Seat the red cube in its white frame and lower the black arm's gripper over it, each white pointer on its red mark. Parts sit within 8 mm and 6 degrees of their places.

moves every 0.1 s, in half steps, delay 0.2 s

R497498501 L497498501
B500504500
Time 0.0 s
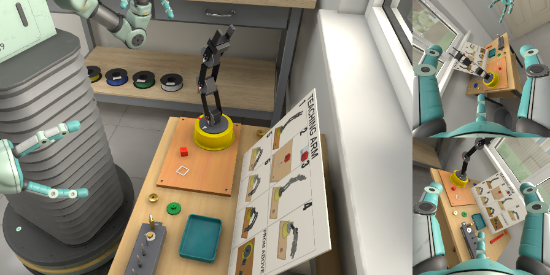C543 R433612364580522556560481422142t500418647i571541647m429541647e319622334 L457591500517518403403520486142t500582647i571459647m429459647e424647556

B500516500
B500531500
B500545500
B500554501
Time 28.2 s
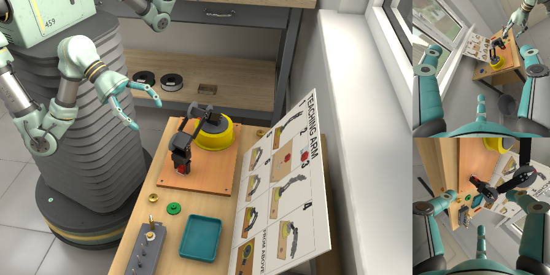C543 R454642423568560458550420467099t500442647i550529646m450529647e380664429 L477591536518518403403520486142t500582647i571459647m429459647e445647592

hold
hold
hold
hold
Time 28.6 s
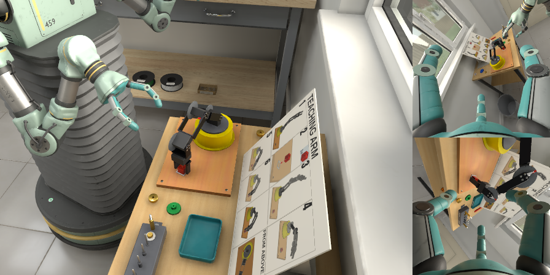C543 R454642423568560458550420467099t500442647i550529646m450529647e380664429 L477591536518518403403520486142t500582647i571459647m429459647e445647592

hold
hold
hold
hold
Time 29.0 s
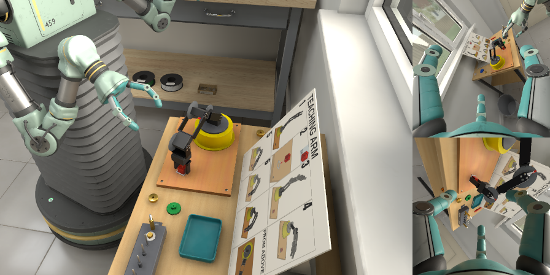C543 R454642423568560458550420467099t500442647i550529646m450529647e380664429 L477591536518518403403520486142t500582647i571459647m429459647e445647592

done
